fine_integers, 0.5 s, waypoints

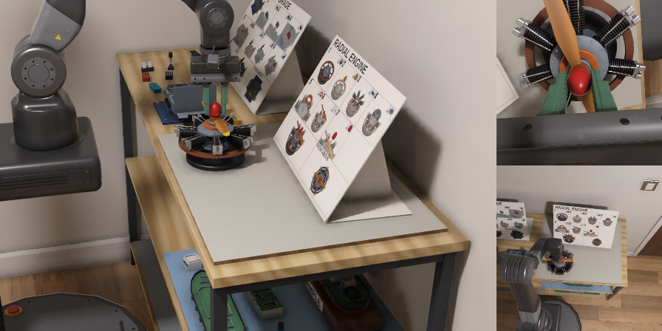R 442 -86 137, 0 0 -100, -98 17 0, 27. Base. Camera 67 -1748 836, 24 86 -44, 97 -26 1
44181,-8612,13719,20175,-24073,35,2678,0,0,0

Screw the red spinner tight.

44206,-8601,13744,4081,-31133,24,2007,14,8,-1
